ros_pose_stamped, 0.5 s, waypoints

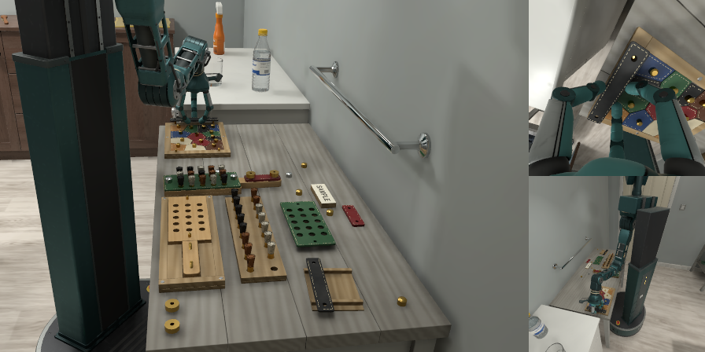R -64 414 38, 0 0 -100, 60 -80 0, 34, tips 0 -28 153, 20 12 153, -21 12 152. Base. Camera 821 -853 576, -40 81 -43, 89 46 5
pose: {position: {x: -0.0644, y: 0.4145, z: 0.0376}, orientation: {x: 0.949, y: 0.314, z: -0.002, w: 0.001}}
gripper: {position: 0.0342}
thumb: {thumb_x: 0.0000, thumb_y: -0.0282, thumb_z: 0.1532}
index: {index_x: 0.0204, index_y: 0.0118, index_z: 0.1526}
middle: {middle_x: -0.0211, middle_y: 0.0122, middle_z: 0.1525}
base: {forward: 0.0000, left: 0.0000, turn_left: 0.000}

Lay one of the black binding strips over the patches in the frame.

pose: {position: {x: -0.0644, y: 0.4145, z: 0.0316}, orientation: {x: 0.950, y: 0.311, z: 0.000, w: 0.004}}
gripper: {position: 0.0193}
thumb: {thumb_x: 0.0000, thumb_y: -0.0187, thumb_z: 0.1504}
index: {index_x: 0.0163, index_y: 0.0057, index_z: 0.1503}
middle: {middle_x: -0.0181, middle_y: 0.0062, middle_z: 0.1506}
base: {forward: 0.0013, left: 0.0000, turn_left: -0.001}
